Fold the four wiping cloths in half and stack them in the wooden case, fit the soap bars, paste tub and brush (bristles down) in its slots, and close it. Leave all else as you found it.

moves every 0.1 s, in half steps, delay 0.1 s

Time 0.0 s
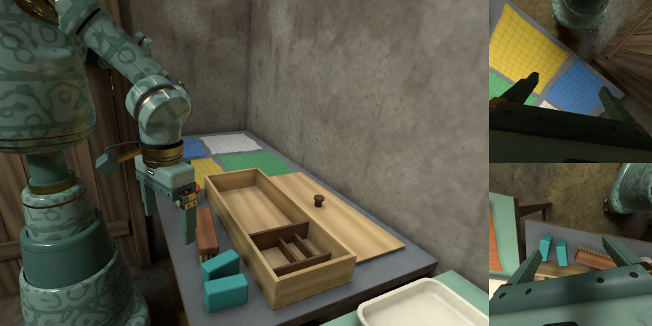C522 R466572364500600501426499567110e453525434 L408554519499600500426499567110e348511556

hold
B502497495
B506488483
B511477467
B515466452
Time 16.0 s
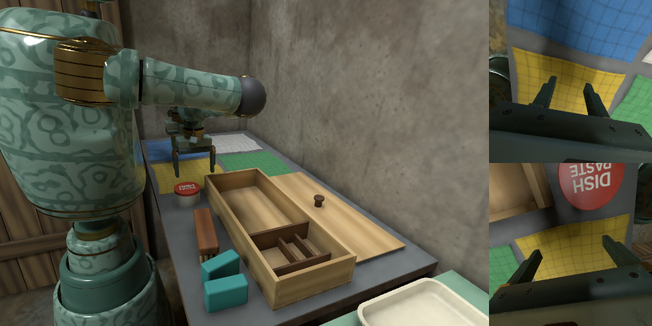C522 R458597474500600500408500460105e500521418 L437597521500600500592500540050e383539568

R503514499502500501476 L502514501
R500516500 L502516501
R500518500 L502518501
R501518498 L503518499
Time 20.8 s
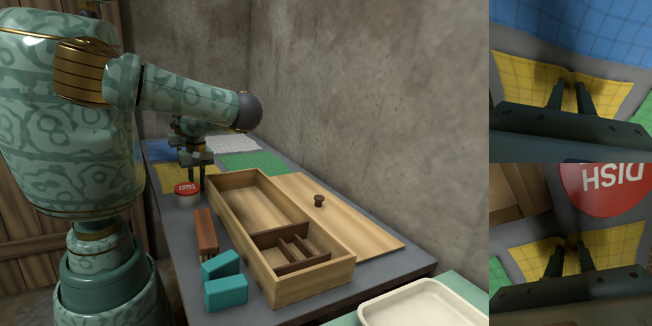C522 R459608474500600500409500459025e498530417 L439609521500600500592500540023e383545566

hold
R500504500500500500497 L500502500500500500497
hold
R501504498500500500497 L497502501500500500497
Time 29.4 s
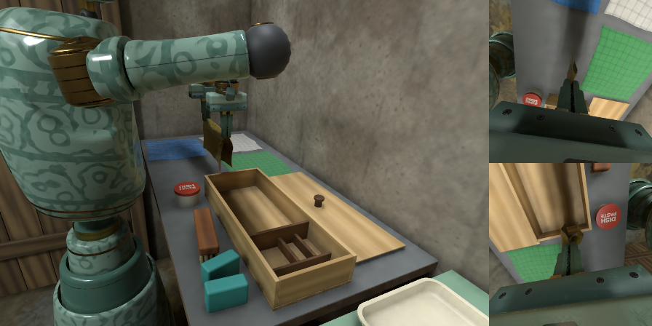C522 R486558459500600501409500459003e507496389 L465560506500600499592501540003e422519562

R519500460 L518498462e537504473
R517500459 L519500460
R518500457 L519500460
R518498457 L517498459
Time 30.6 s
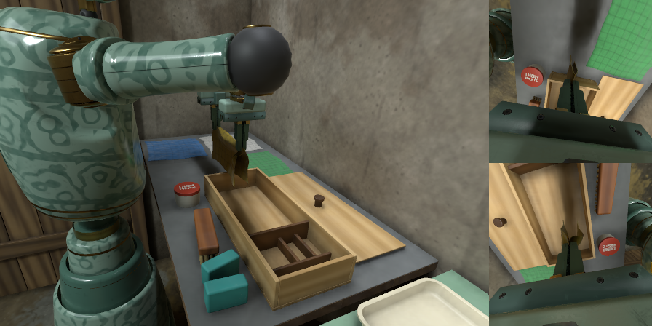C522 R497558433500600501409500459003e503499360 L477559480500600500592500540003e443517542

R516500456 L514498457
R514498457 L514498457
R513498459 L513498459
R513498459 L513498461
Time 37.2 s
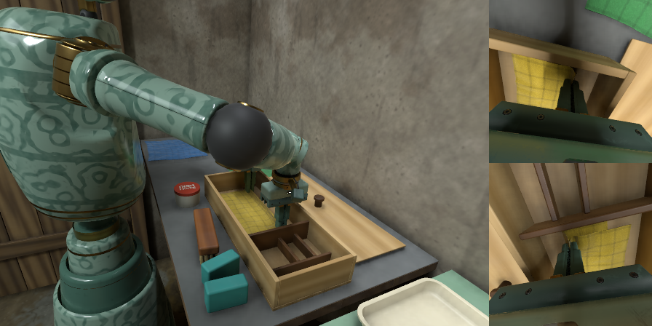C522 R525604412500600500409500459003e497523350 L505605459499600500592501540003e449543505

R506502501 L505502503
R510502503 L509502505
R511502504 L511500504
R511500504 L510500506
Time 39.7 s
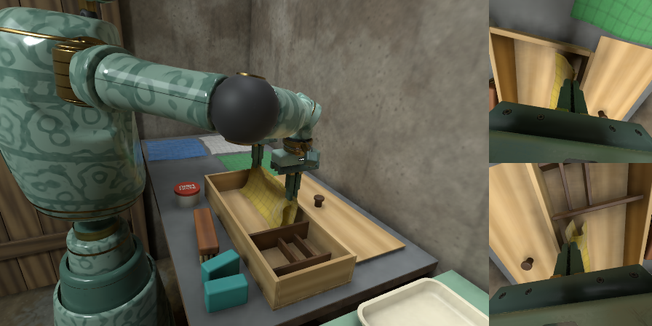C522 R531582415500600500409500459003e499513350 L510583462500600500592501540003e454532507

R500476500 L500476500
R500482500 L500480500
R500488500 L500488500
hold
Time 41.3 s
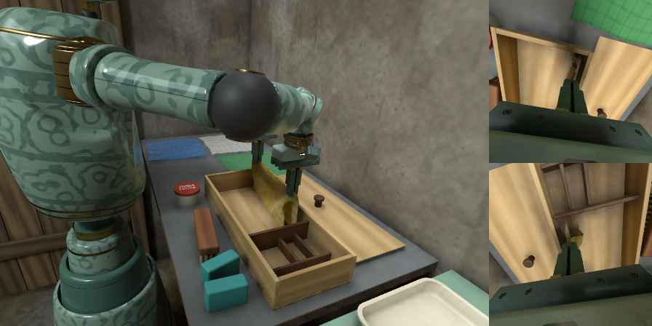C522 R530580414500600500409500459003e499512350 L510582462499600500592501540003e454531508

R483512493 L483512493
R480512491 L479512492
R478512490 L477512491
R478512490 L477514491
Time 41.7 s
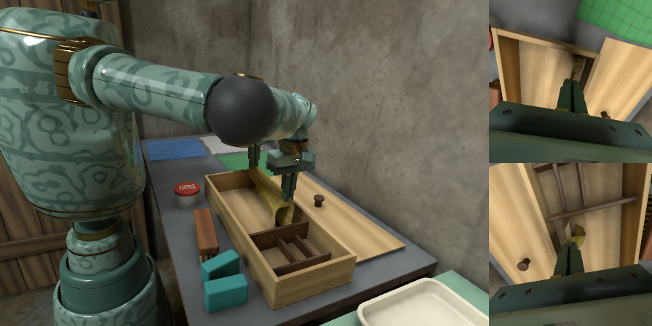C522 R527583413500600500409500459003e498513348 L507584460500600500592500540003e453533509

R479514492 L477514491e491520504
R479514492 L477516491
R478516490 L479516492
R478516490 L479516492
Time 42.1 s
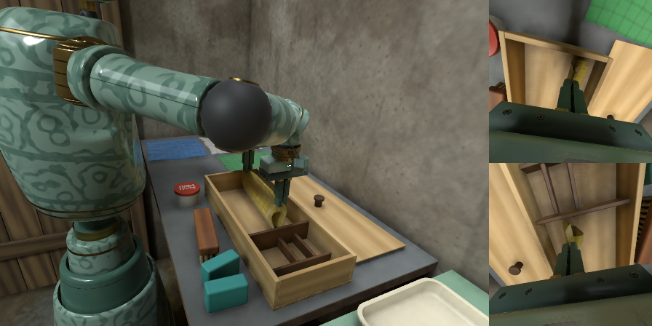C522 R523586411500600500409500459003e496515345 L502588458500600500592500540003e452537510

R478516490 L478516490
R478516490 L477518491
R478518490 L477518491
R479518492 L479518492
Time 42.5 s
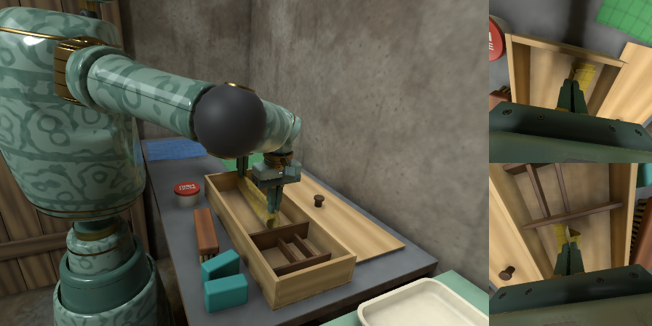C522 R519590409500600500409500459003e494516343 L498591456500600500592500540003e450540511

R480518491 L481518493
R480518491 L481518493
R482518492 L482518492
R483518493 L483520493
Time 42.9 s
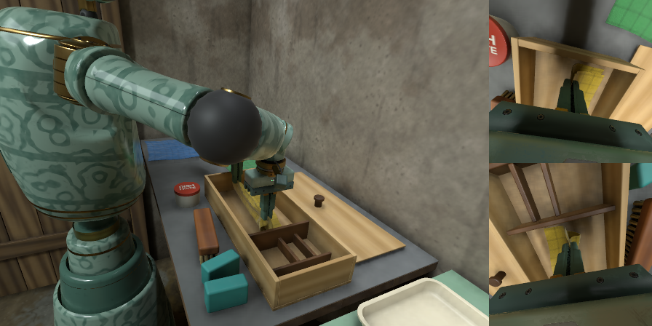C522 R514594407500600500409500459003e493517341 L494595455500600500592500540003e449543511

R483518493 L483520493
R485518494 L484518495
R485518494 L485516494
R487516495 L487516495
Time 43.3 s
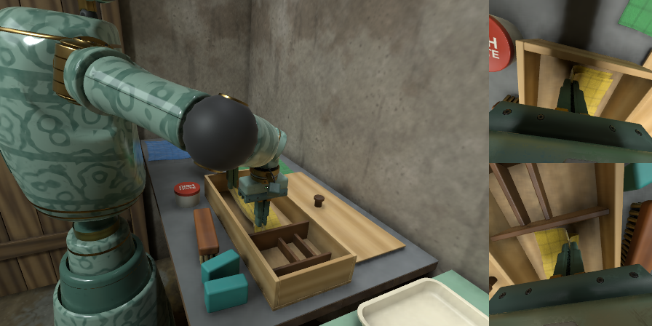C522 R511598406500600500409500459003e492519340 L491600453500600500592500540003e447545511

R487514495 L487516495
R490514494 L489514496
R490514494 L490512497
R491512495 L490510497
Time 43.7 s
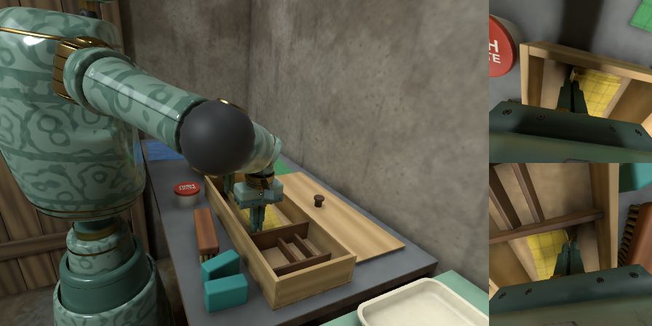C522 R509602405500600500409500459003e491520339 L488603452500600500592500540003e446547511

R493508496 L492510498
R495506497
hold
hold
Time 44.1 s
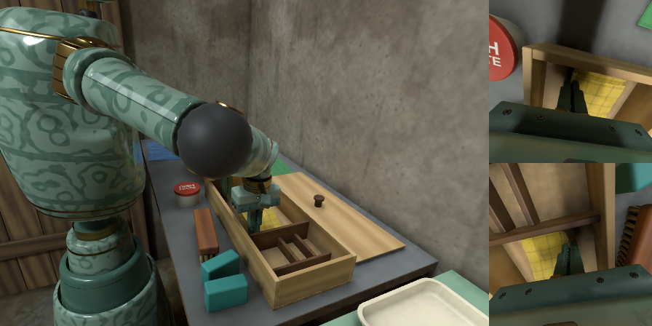C522 R507603404500600500409500459003e490521338 L487605451500600500592500540003e445549511

hold
R500500500500500500517 L497500501500500500517
R498500499 L496500500
R497498498
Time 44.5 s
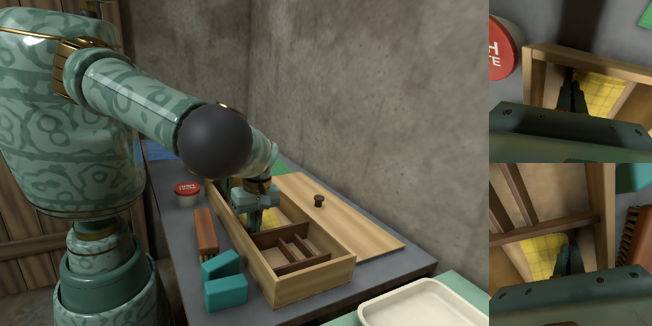C522 R507604404500600500409500459017e490521338 L487605452500600500592500540017e445549511

R494498499 L495498497
R494498499 L495498497
R494500499 L492500498
R492498498 L492498498
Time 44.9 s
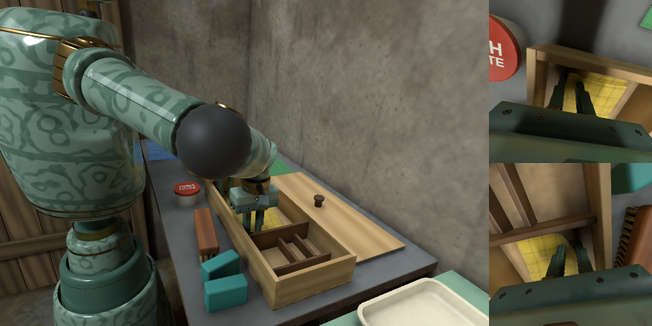C522 R506604404500600500409500459020e490521338 L486605451500600500592500540020e445549511

R490496497 L492498498
R490494497 L492494498
R493492496 L492492498
R497488498 L495488497
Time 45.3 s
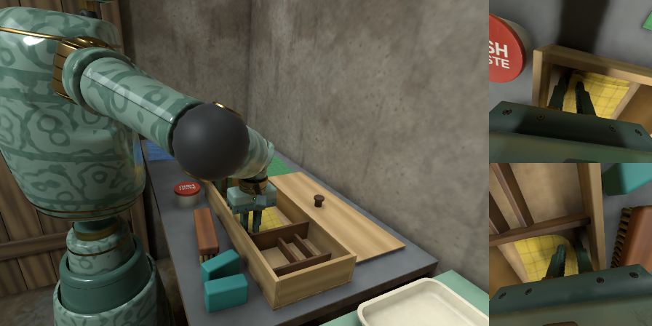C522 R505603403500600500409500459020e489521337 L484605451500600500592500540020e445549511

R497484501 L497484498
R499476502 L498476499
R500468500 L499470502
R500464500 L500464500
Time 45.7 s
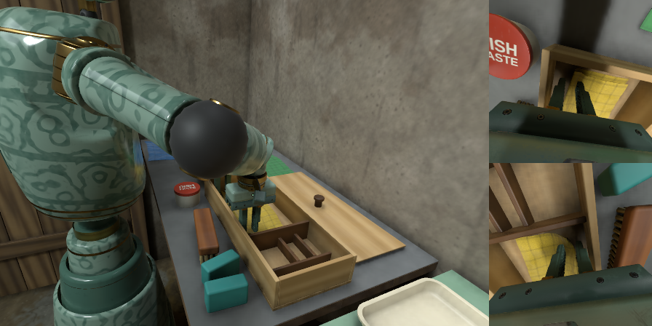C522 R504600403500600500409500459020e489519336 L484601450500600500592500540020e446547512

R500464500 L500464500
R502464501 L502462501
R503462502 L503462502
R504462505 L505460503
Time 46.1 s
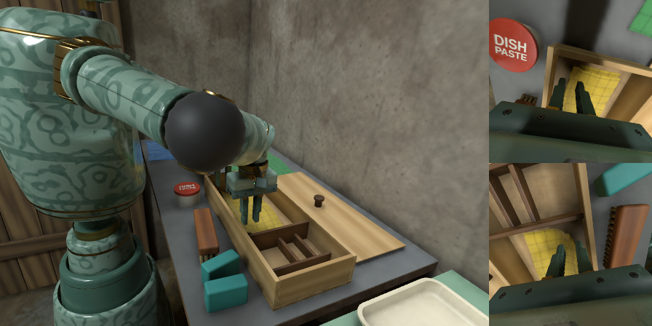C522 R505592403500600500409500459020e488517335 L484594450500600500592500540020e448542513

R507462504e503480502 L505462503e509480501
R509464505 L505464503
R507466504 L505466503
R505470503 L508468502
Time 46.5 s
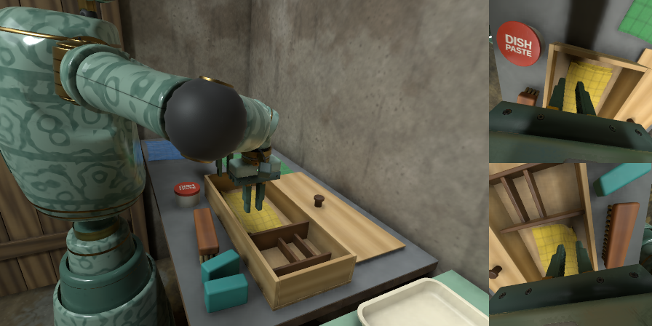C522 R506585404500600500409500459020e488513335 L485586451500600500592500540020e450538514

R505474503 L506474501
R503484502 L502484501
hold
hold
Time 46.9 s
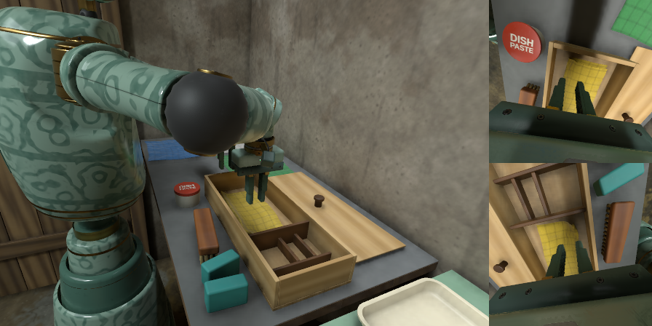C522 R507580404500600500409500459020e488511335 L487581451500600500592500540020e452534514

hold
L500500500 B502502500
B507506499
B513512497
B517517496
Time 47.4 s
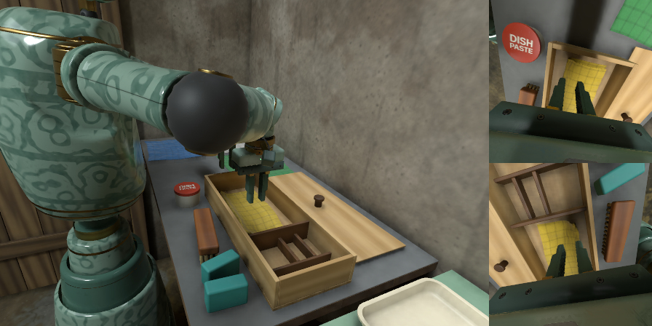C522 R508579405500600500409500459020e489511336 L487581452500600500592500540020e452534516

B519519496
B518517497
B513512498
hold
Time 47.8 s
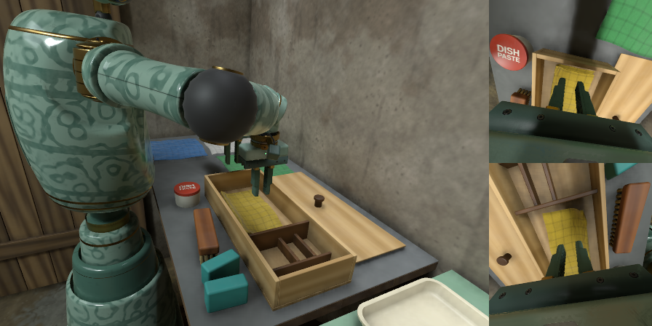C522 R511579414500600500408500460020e492511345 L491581462500600500592500539020e457534525

hold
hold
R501498514500500500530 L501498514500500500530 B500500500
R504500533 L504500533
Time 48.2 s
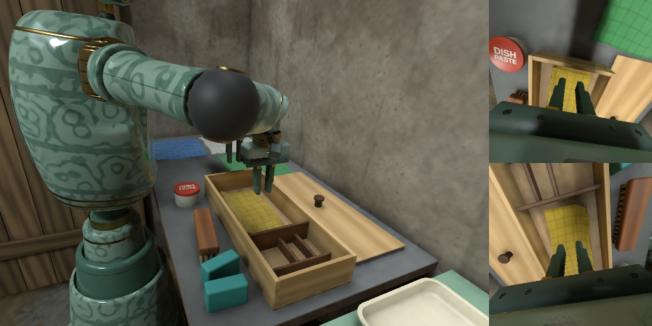C522 R512579415500600500408500460020e492511346 L492581463500600500592500539020e458534526

R504498544 L504498544
R502498548 L502498548
R503496550 L503496550
R504498556 L504498556
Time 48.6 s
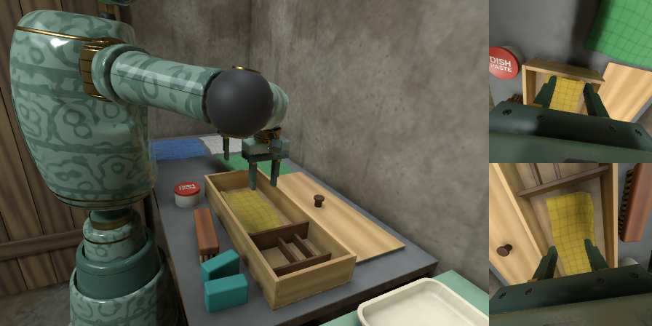C522 R513579423500600500408500460050e498512353 L493581471500600499592500539050e456534533

R504498560 L506498561
R504498565 L506498566501498498500e478506545
R505498568 L505498568e475506543
R505498570 L505498570e475504543
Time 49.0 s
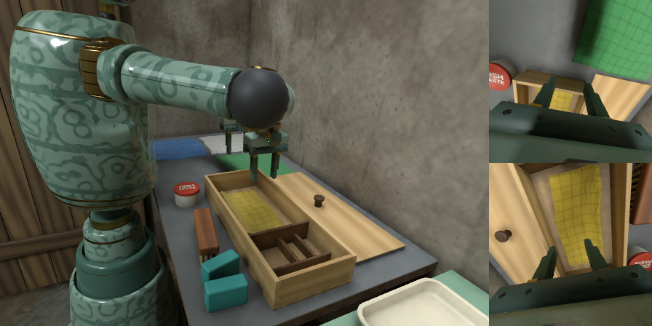C522 R514579436500600500408500460050e505512364 L494580484500600499592500539050e452534542

R505498570 L505498570
R505500570 L504500572
R506498573 L506498573
R506498573 L506500573
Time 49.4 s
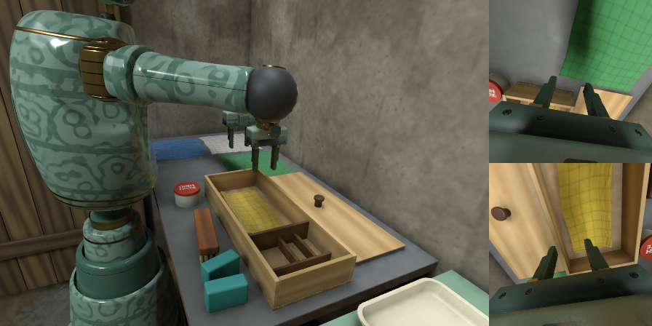C522 R515579451500600500408499460050e510512379 L495580498500600500592500539050e447534551

R504498572 L506500573
R505500570 L506500573
R505506570501498498500 L507504571
R505512568 L506510569e472512521
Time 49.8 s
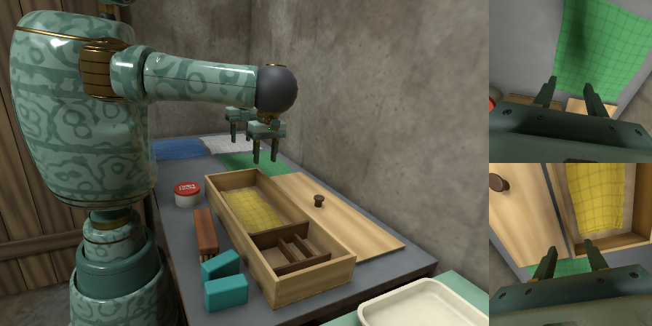C522 R516579466500600500408499461050e512513394 L497580514500600500592500540050e441534559

R504518565 L506518566501498498500e472518516
R505524563 L505524563e473520514
R502530559 L504530560
R503534555 L506532557
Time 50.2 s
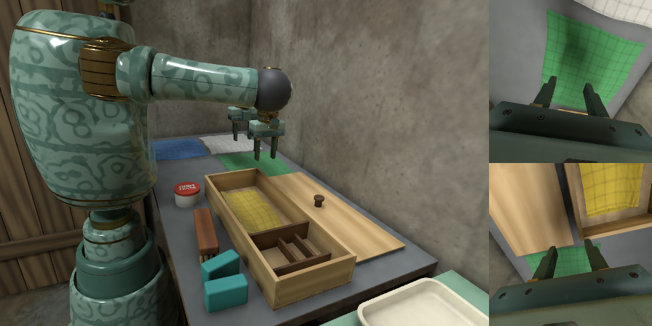C522 R517583480500600500408500460050e511516408 L498584528500600500592500540050e435537563

R505534551 L505534554
R504534549 L504534549
R503532543 L503532543
R503532539 L504530541
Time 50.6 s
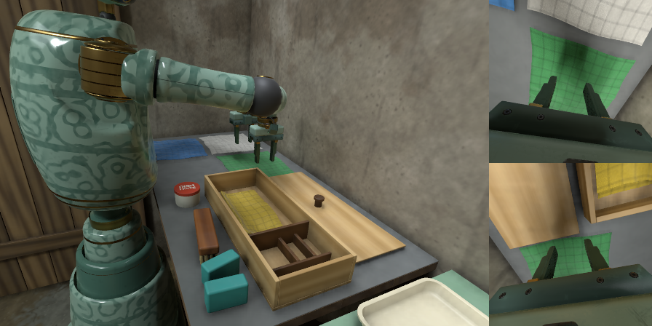C522 R518590491500600500408500460050e508521420 L499591540500600500592500540050e431541564

R501526533 L503526534
R503522527 L503520527
R500512516 L500512516
hold
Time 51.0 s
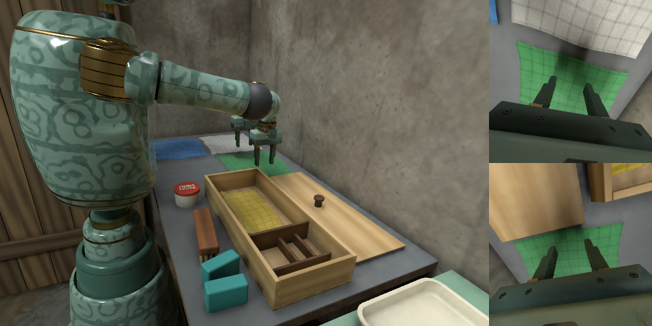C522 R518596499500600500408500460050e504525429 L499597547500600500592500540050e429543564

L500498500
hold
R501500498 L500500500
R500504500 L498504499
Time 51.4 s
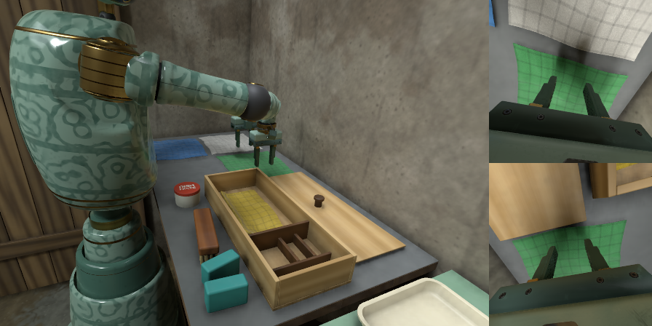C522 R518596500500600500408500460050e504526429 L499598548500600500592500540050e429543564

R500508500 L498508499
R499512502 L498512499
R499514502 L497514501
R497518501 L497516501
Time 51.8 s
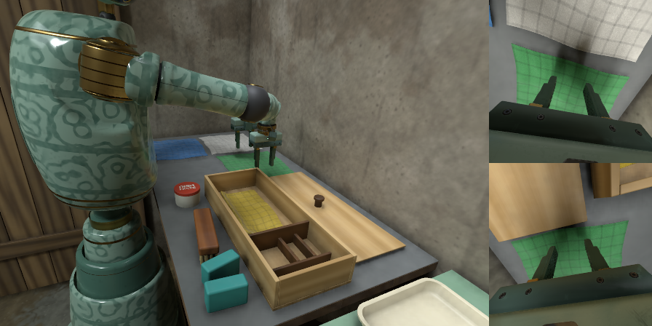C522 R518598500500600500408500460050e503527430 L499599548500600500592500540050e429544564

R497520501 L499518502
R497520501 L500518500
R499518502 L498518499
R499516502 L498516499
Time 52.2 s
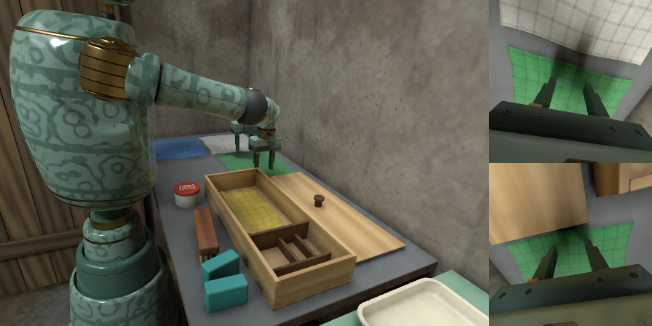C522 R518602500500600500408500460050e502529431 L499603548500600500592500540050e429546563

R497516501 L498516499
R497514501 L498514499
R500510500 L497510501
R500504500 L499504502
